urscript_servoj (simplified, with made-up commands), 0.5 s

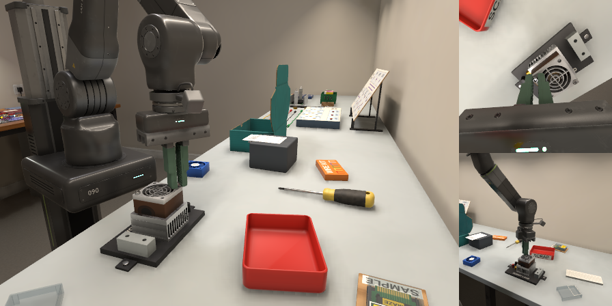R joints 0 33 101 0 46 -163, 479 -65 896, 0 0 -100, -29 -96 0, 8. Torso joints 438. Camera 853 -383 1089, -60 75 -29, 78 62 -1
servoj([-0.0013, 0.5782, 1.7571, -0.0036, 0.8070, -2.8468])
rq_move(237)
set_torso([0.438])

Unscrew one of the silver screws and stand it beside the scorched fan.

servoj([-0.0011, 0.5807, 1.7574, -0.0019, 0.8066, -2.5764])
rq_move(202)
